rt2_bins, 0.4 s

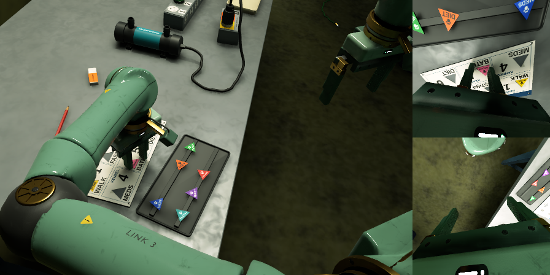R 408 -114 241, 0 0 -100, 0 100 0, 110. L 547 275 18, 1 0 -100, -38 92 0, 31. Camera 92 387 647, 55 -35 -76, -41 -91 12

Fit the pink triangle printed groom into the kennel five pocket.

0 128 128 128 128 128 128 0 128 127 130 128 128 128 184
